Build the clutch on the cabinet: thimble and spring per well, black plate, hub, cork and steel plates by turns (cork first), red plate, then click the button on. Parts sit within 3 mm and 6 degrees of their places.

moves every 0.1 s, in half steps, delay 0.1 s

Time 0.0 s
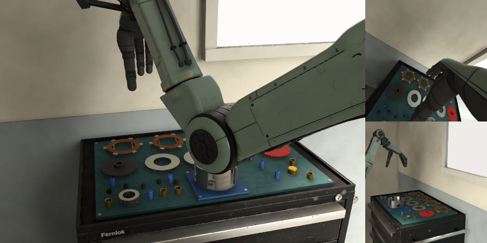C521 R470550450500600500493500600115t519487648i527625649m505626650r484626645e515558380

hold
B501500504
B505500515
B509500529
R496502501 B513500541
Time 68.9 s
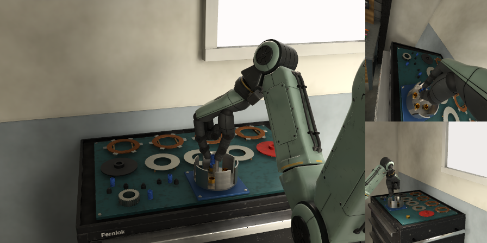C521 R516593436500600498411501545000t519542649i522568651m508553580r487550572e557592364

R500540500
R500542500
R500532500
R499522497
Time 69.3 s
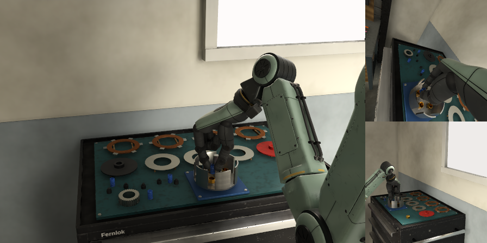C521 R516601436500600498411501545000t519542649i522568651m508553580r487550572e557593359

R500516500
R500514500t501504499i501495499
R500508500t500501500i500498500
Rt500499500i500501500
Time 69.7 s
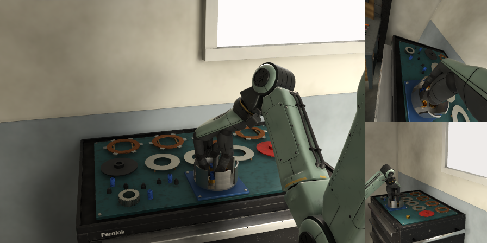C521 R516606436500600498411501545000t519542649i522569651m508553580r487550572e558594357

hold
Rt500499500
Rt500499500i500501500
Rt500497500i499503500
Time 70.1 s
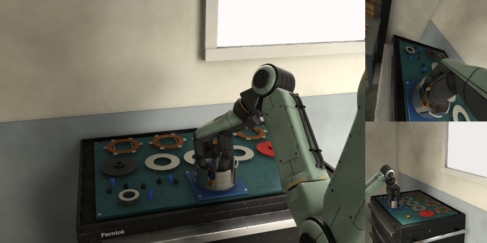C521 R516606436500600498411501545002t519541649i522570651m508553580r487550572e558594356

Rt500495499i499506499m500500503r500499502
Rt500497499i499505499m500500506r500499505
Rt500499500m500500506r500499506
Ri500501500m500500506r500499505
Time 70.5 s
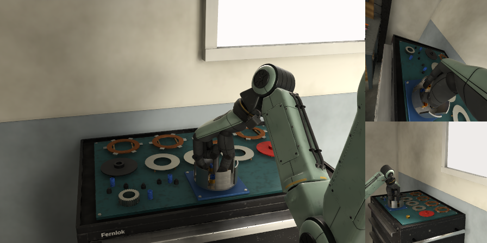C521 R516606436500600498411501545006t519538648i521574650m508553583r487549574e558594356

Rr500500503
Rt501500500m500500504r500500502
Rm500500504
Ri500499500
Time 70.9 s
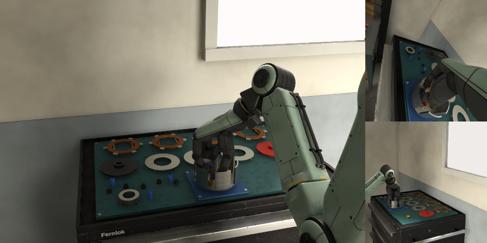C521 R516605436500600498411501545006t519538648i521575650m508552589r487548579e558594356

R500500500m499501504
R499482502498502499500
R495462504498504499500t501496500i499502500
R483446508500516500500t500497500m500500499
R470444511500528500500t500498500m500500498
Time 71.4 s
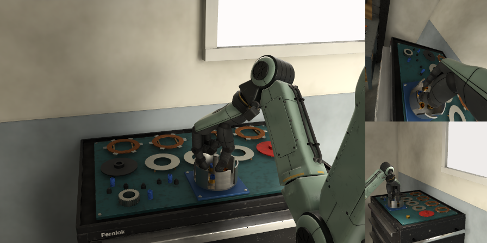C521 R515600437500600498412501548009t520536648i521575650m507553592r487548580e557593359

R461464515500534500500i500501500
R458490515500536500500
R458504515502536501500
R458506515503538499500
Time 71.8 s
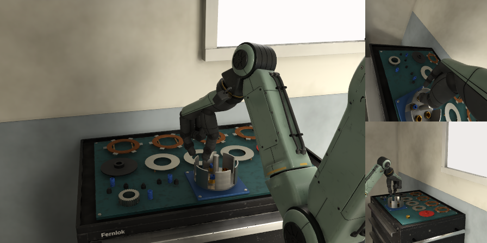C521 R507594440500600498428502569010t520535648i521576650m507553590r487548580e553592362

R458506515503538499500
R455508516503538499500
R458514515503536499500
R462518513503532499500
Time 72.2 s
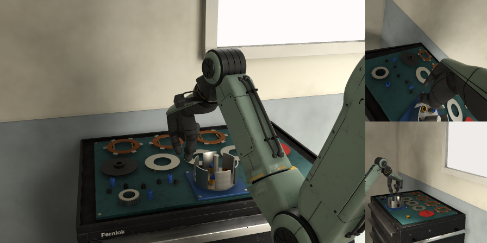C521 R497596443500600499451501587010t520535648i521576650m507553590r487548580e548592361

R476522510502522501500
R489524505502510501500
R498518499
R501508498
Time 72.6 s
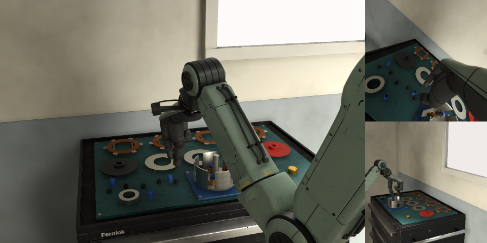C521 R493601445500600500464500593010t520535648i521576650m507553590r487548580e546592360

hold
R500502500
hold
hold
hold
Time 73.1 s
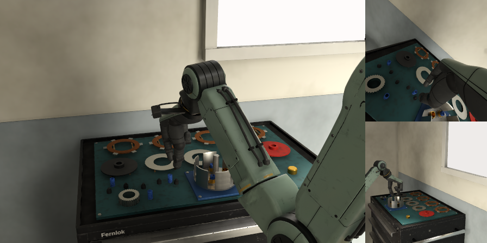C521 R493601445500600500464500593010t520535648i521576650m507553590r487548580e546592359

R494514498
R486528495
R487538494
R492540494
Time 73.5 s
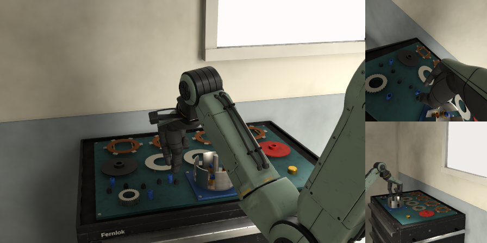C521 R491605444500600500464500593010t520535648i521576650m507553590r487548580e547593357

R497532498
R500518500
R500508500
hold
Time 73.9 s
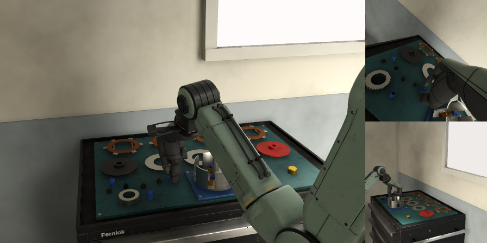C521 R491611444500600500463500593010t520535648i521576650m507553590r487548580e548594354

hold
Rt500501500i500499500
Rt500505500i500496500
Ri500496500
Rt500504500i501495500
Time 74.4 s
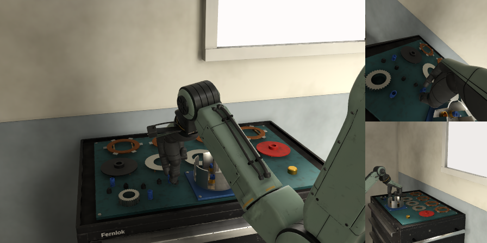C521 R490611444500600500463500593007t520538649i521574650m507553590r487548580e548594354

Rt500504500i501495500
Rt500504500
Ri500495500
Rt500502499i500497499m500500499
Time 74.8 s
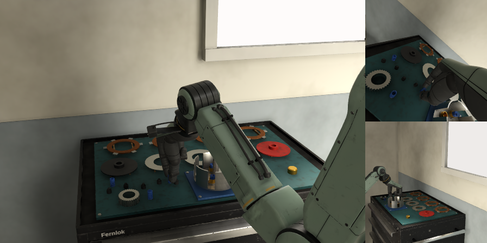C521 R490611444500600500463500593001t520541649i522570650m507553590r487548580e548594354

Rt500504498i501495498m501499496r500500497
Ri501496498r500500496
Rt500506499i501494499m500500496
Rm500500496r500500497
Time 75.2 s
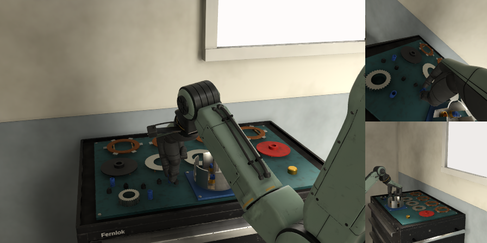C521 R490611444500600500463500593000t520542648i522569650m508552587r487549576e548594354

Rm500500496r500500497
R500498500
R500490500m500501497r500501497
R500476500
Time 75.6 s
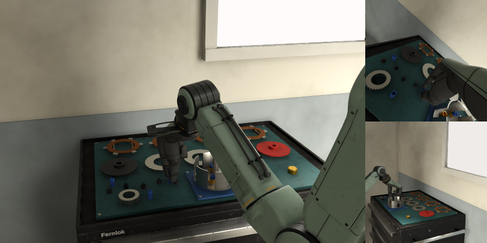C521 R490611444500600500464500593000t520542649i522568651m508552582r487549573e548594354

R504452501
R513432502
R541436504498496499500
R569448506498494499500
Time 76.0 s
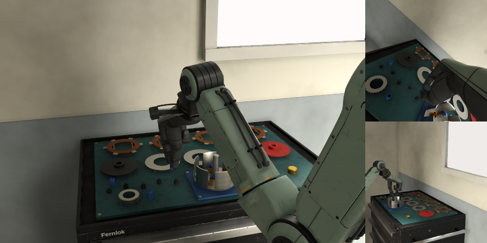C521 R493600444500600500463500593000t520542649i522568651m508553581r487550571e546593358

R586458508500494500500
R591462509500492500500
R589466508498492499500
R585472507498494499500
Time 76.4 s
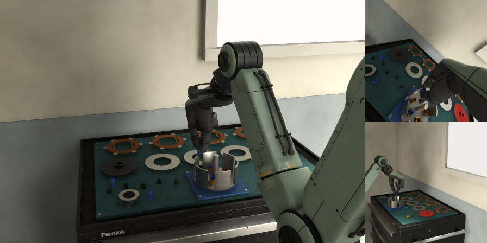C521 R511590446499600500458499591000t520542649i522568651m508553581r487550571e550592361

R569494506498496499500
R550518505499496497500
R528528502
R510524500
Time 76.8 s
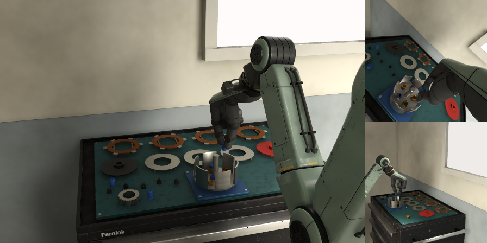C521 R525591447500600500455500589000t520542649i522568651m508553581r487550571e555592362

R500514500
R499506502
hold
hold
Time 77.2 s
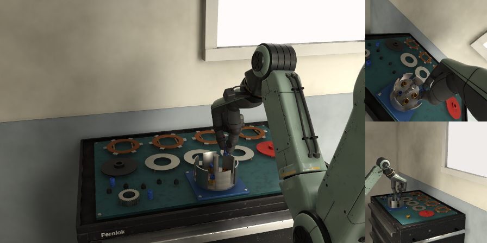C521 R526593447500600500455500589000t520542649i522568651m508553581r487550571e556593360

hold
hold
hold
R500518500
R500534500
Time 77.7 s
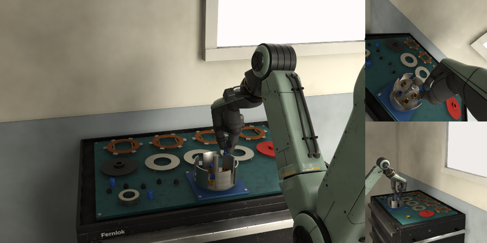C521 R526594447500600500455500589000t520542649i522568651m508553580r487550571e556593360

R499542497
R498540499502500501500
R500534500
R500522500
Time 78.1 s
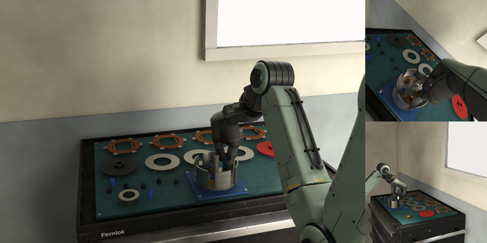C521 R525603447500600500455500589000t520542649i522568651m508553581r487550571e557595354

R500516500
R500514500t501504499i501496499
R500508500t500501500i500499500
Rt500499500i500501500
